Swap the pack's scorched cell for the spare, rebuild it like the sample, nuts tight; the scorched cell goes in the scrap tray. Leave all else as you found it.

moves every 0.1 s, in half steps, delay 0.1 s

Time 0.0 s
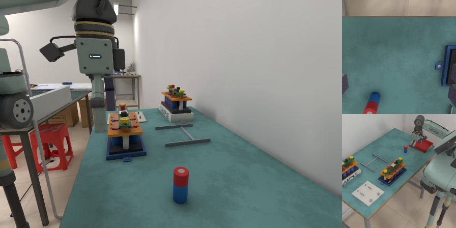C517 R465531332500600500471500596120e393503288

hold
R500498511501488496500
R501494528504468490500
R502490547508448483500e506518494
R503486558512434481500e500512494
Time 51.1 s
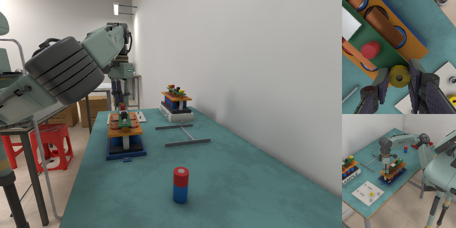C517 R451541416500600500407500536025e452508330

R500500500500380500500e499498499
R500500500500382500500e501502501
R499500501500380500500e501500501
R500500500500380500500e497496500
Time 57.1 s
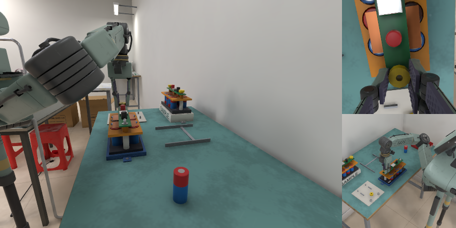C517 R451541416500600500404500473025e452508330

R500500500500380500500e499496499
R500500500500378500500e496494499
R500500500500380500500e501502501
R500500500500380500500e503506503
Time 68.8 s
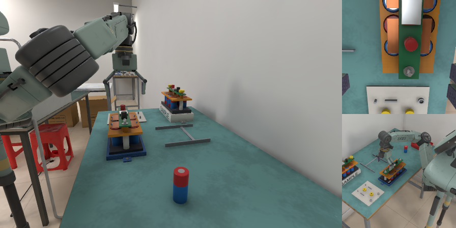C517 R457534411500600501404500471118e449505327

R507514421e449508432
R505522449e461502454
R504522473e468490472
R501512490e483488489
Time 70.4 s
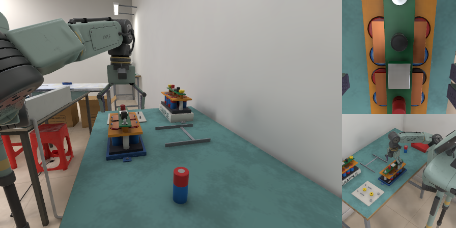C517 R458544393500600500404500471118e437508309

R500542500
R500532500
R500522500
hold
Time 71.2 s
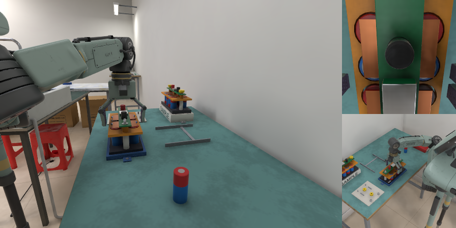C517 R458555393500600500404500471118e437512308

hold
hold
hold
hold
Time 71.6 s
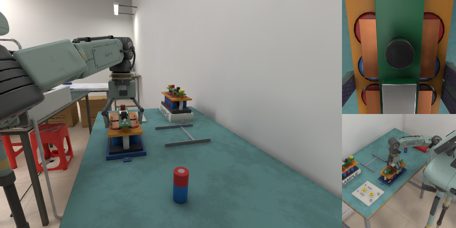C517 R458555394500600500404500471099e437512308

hold
hold
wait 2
R500486500
R500472500
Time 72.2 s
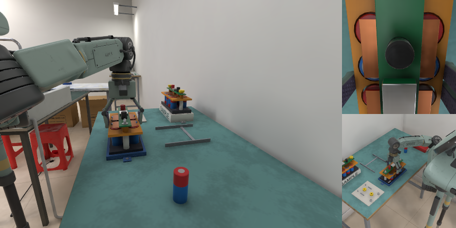C517 R458555394500600500404500471099e437512308

R500464500
R500464500e493476504
R500460500e493476504
R500460500
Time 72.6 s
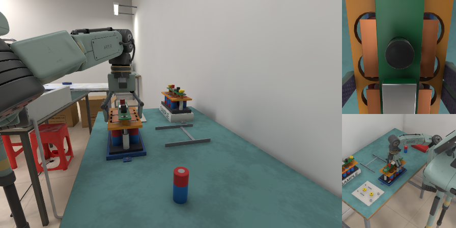C517 R458549394500600500404500471099e437509309

R500460500
R503458500
R511462503
R526470508
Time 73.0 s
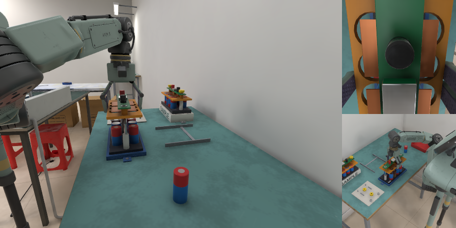C517 R458540393500600500404500471099e436506310

R548484516e517490525
R568498521e525492532
R584508525e533502537
R591516526500500497500e538508542
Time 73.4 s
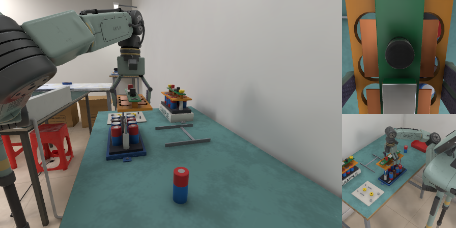C517 R468537396499600500404499471099e440504315

R588528526e538514542
R587536525e536518540
R584548525e536526537
R577554524e533530535
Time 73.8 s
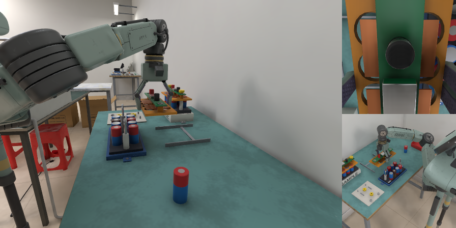C517 R486542402499600500404499471099e448506324

R577560524e532532536
R573562523e529532536
R563562518e526534531
R550562515e520532522
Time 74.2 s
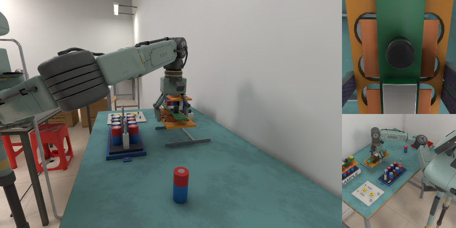C517 R502554407499600500404499471099e455513333

R534554511e513526512
R517544505e507522504
R506532503e503518497
R501522501e501510499
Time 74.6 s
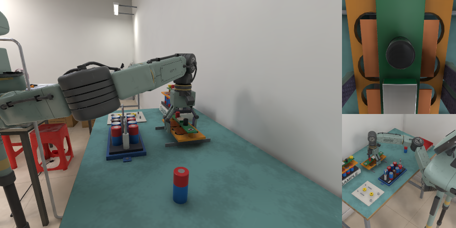C517 R510566409500600500404500471099e459519336

R500510500
hold
hold
R500502500500500500517
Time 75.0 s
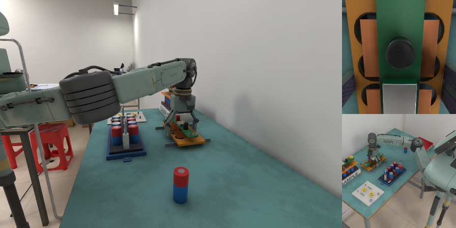C517 R510569409500600500404500471099e459520336

hold
hold
hold
hold
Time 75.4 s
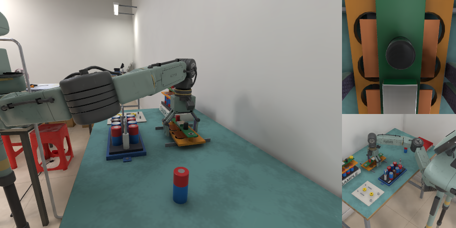C517 R510569409500600500404500471113e459520336

hold
R500496500
R500478500
R500456500500500500460
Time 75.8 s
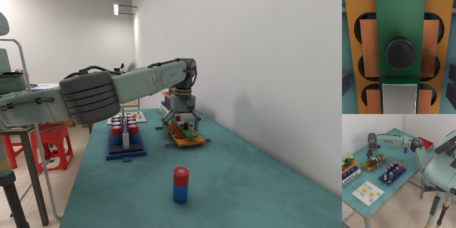C517 R510569409500600500404500471116e459520336

R500432500500500500460
R497418500500500500460e492458511
R486422497500500500460e487454505
R467432494500500500460
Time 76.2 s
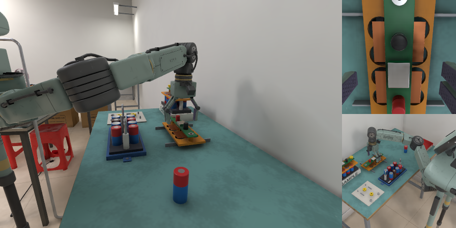C517 R510554409500600500404500471098e458514338

R439444486500500500460
R415450482500500500460
R398454477500500500465e462472447
R393460475e459472447
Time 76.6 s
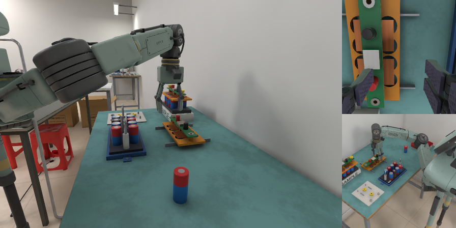C517 R495542406501600500404501471062e453508332

R391470475e459478450
R385480476e458486449
R383490474e458490451
R388500475e461496454
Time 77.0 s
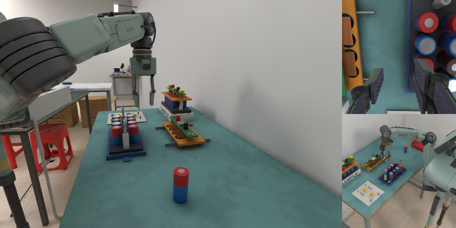C517 R472536401502600500404502471041e444503321

R401514479e467502460
R412528482e472510465
R445536488e485516475
R474536495e497518486
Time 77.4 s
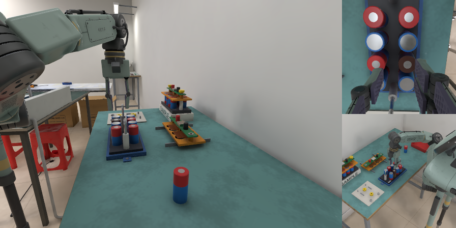C517 R452540396501600500404501471041e436503312

R493524499e501510496
hold
hold
hold
R500516500
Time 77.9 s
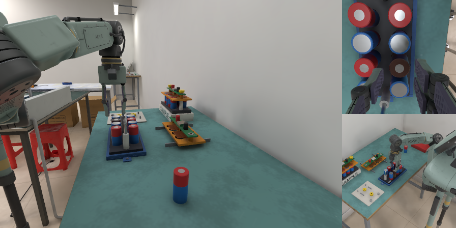C517 R450544396500600500404500471041e436505310

R499532499
R499540499
R500538500
R500530500
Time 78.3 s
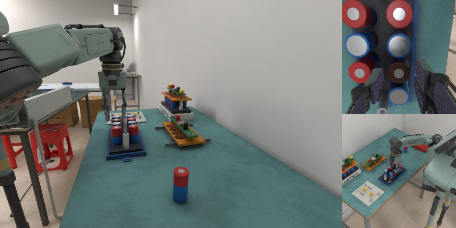C517 R450549396500600500404500471041e436508309

R499522501
R499512501
R500504500
hold
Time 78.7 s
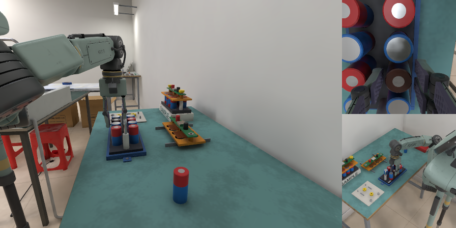C517 R450554396500600500404500471041e437511308

R500500500500500500483
R500500500
hold
hold
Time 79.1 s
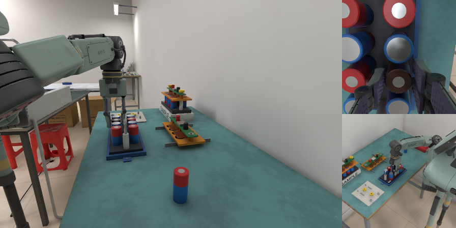C517 R450554396500600500404500471032e437511308

hold
hold
R500500500500500500493
R500500500500500500504
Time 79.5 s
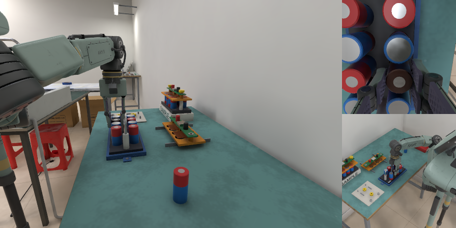C517 R450554396500600500404500471030e437511308

hold
hold
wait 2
R500484500e494486503
R500466500e493478504
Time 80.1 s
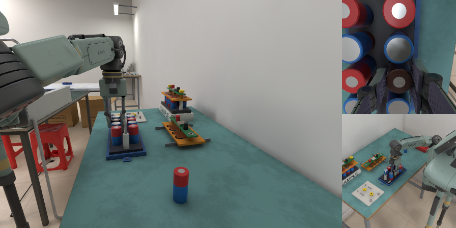C517 R450554396500600500404500471030e437511308

R500444500e493472507
R501432499e493470510
R504424493e492472509
R508426480e487478502
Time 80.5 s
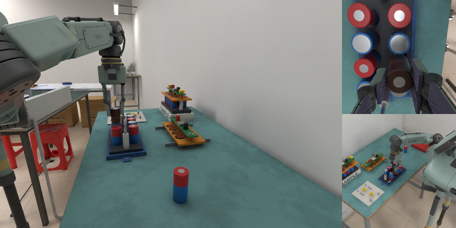C517 R450542396500600500404500471030e435505309

R520432453e477490484
R531440424e464500468
R539452407e441492457
R540464400e435492457
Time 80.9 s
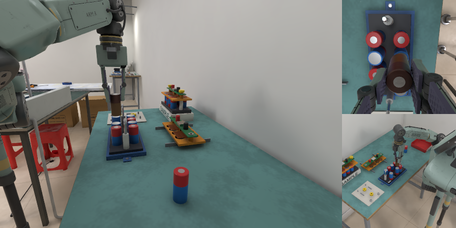C517 R455528384500600501404500471030e431503306

R542480399e433490460
R543496394e430490463
R546510392e434498465
R546518392e446506470
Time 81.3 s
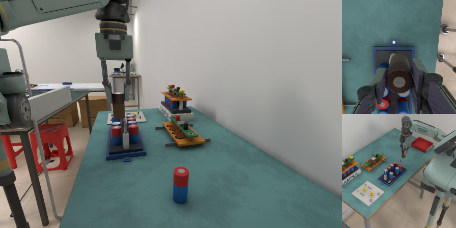C517 R464525362500600501404500471030e416501297

R546522392e451506476
R544524393e463510481
R545524396e474516484
R546524394e474502489
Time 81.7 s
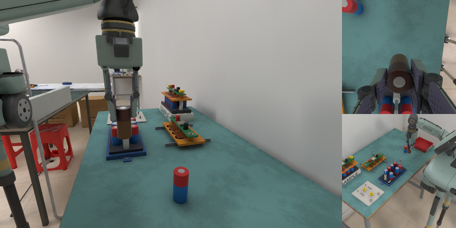C517 R473529339500600501404500471030e406503292

R544524393e481500493
R544524393e493512493
R545524396e508520494
R546524394e513520495
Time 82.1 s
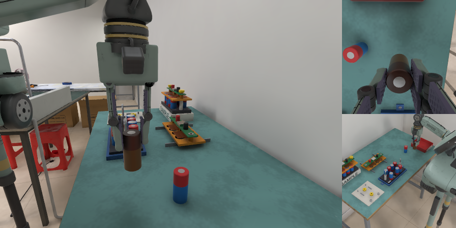C517 R483534317500600501404500471030e403505290

R545524396e520516500
R546526397e526516502
R546526397e533516506
R546528397e538516509
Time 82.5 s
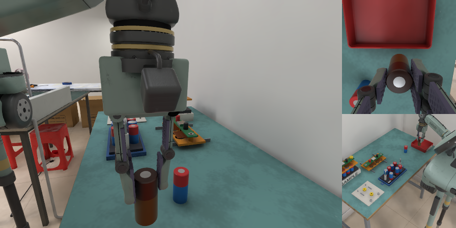C517 R492539294500600501404500471030e407509290

R539540410e534520508
R532554429e527526504
R522558457e513526498
R512552481
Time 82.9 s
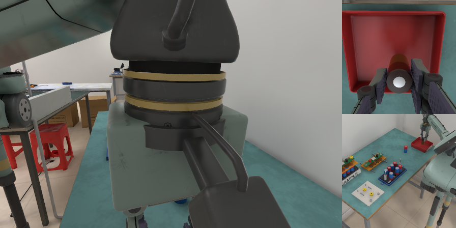C517 R499548277500600501404500471030e414514291

R504540496
R501526499
R500512500
R501504501
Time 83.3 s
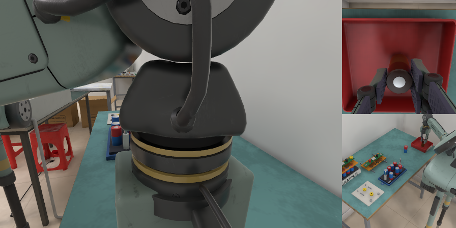C517 R500555275500600500404500471030e414518290

hold
hold
R501500501500500500519
hold
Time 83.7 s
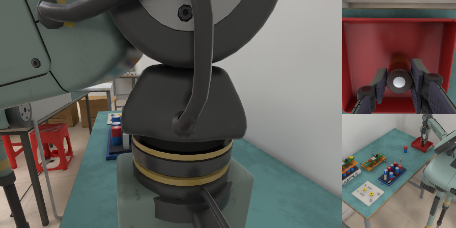C517 R500556276500600500404500471030e414518290

hold
hold
hold
hold
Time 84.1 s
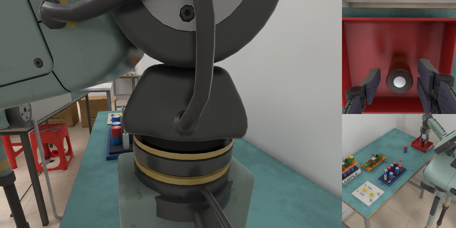C517 R500556276500600500404500471049e414518290

R500498500
R500482500
R500464503
R500458514
R502462530
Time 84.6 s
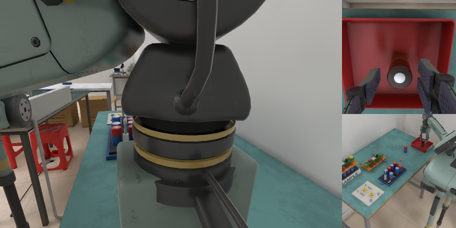C517 R500552276500600500404500471049e415517291

R507472559e502480507
R507482585e503484506
R509492600e506492506
R509496606e511496508
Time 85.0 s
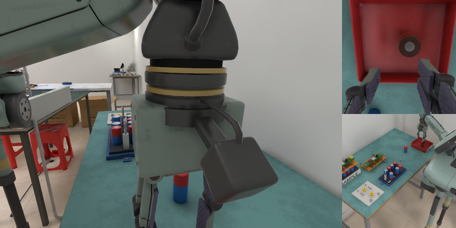C517 R501546287500600500404500471049e415513292

R509498609e517496511
R509498606e523496514
R509498600e526494516
R509498586e523492516
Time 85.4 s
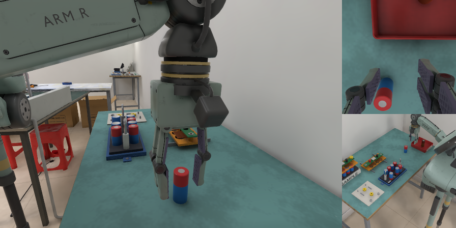C517 R503545310500600499404500471049e419512294

R507498565
R504500545
R500500523
hold
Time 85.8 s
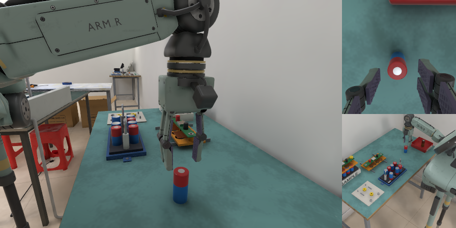C517 R505545325500600500404500471049e423511297

hold
R501500499
hold
hold
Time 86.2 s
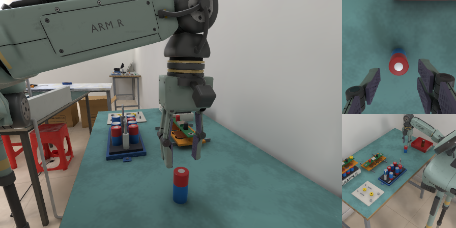C517 R505545326500600500404500471049e423511297

R500518500
R500536500
R500546497
R499542499
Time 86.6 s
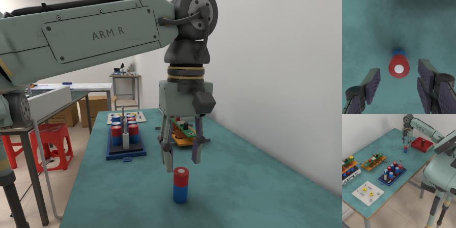C517 R505548326500600500404500471049e423513296

R500534500e496512493
R500526500
R500512500
hold
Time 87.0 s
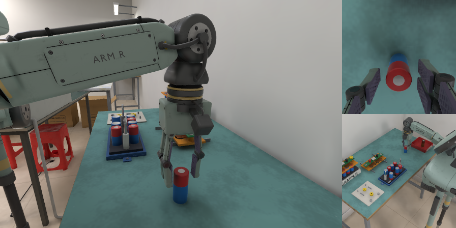C517 R505556325500600500404500471049e422516295

hold
R500498500500500500474
hold
hold
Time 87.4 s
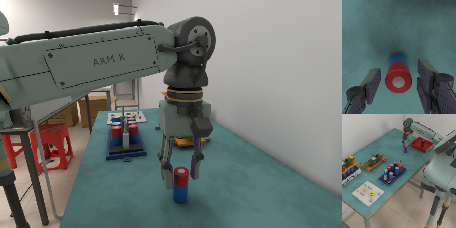C517 R505556325500600500404500471046e422516295

hold
hold
hold
hold
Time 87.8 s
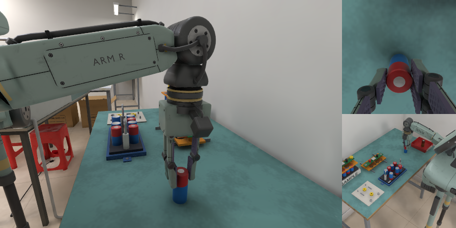C517 R505556325500600500404500471030e422516295

hold
R500500500500500500504
hold
hold
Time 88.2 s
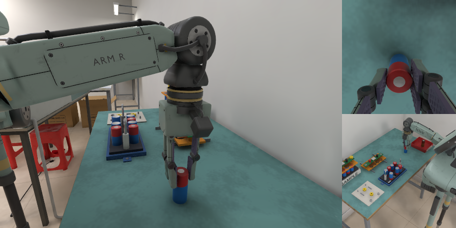C517 R505556325500600500404500471030e422516295

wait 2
R497482503
R492462511
R478444532
R461438552e487462507
